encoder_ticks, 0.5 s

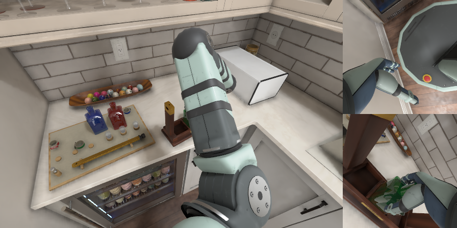R joints 131 25 -67 112 -55 13 -28, 350 -550 1025, -1 -2 -100, 94 -34 0, 70, tips 12 0 104, 18 82 105, 3 83 105, -11 83 102. L joints 15 -2 -2 34 1 18 3, 27 188 481, -61 0 -79, -79 0 61, 81, tips 13 10 103, 18 -89 104, 3 -89 105, -11 -90 102. Torso joints 828. Base. Head -52 45. Camera 103 -67 1563, 43 -55 -71, -79 -61 0
3537,2330,1281,3322,1418,2196,1726,70,12,0,104,18,82,105,3,83,105,-11,83,102,2222,2027,2029,2430,2064,2252,2078,81,13,10,103,18,-89,104,3,-89,105,-11,-90,102,828,0,0,2048,1455,2564

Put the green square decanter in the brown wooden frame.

3537,2330,1281,3322,1418,2195,1726,81,13,-7,104,18,88,104,3,87,105,-11,87,102,2223,2027,2029,2431,2065,2252,2078,81,13,10,103,18,-89,104,3,-89,105,-11,-90,102,827,0,0,2048,1455,2564
